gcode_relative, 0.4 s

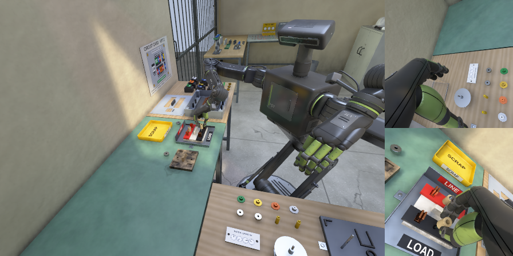R 423 -229 935, 2 1 -100, 79 -61 1, 11, tips 15 32 125, 24 58 125, 6 57 125, -10 43 56, -22 42 51. L 337 372 1172, 0 0 -100, -100 0 0, 96, tips 15 12 123, 21 -106 124, 4 -106 125, -13 -107 122, -28 -104 102. Base. Camera 739 587 1537, -25 -78 -58, -93 36 -8

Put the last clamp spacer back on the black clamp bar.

T1 G91 G1 X-0.1 Y-0.2 Z-8.9 A0.0 B0.0 C0.0 S0.0
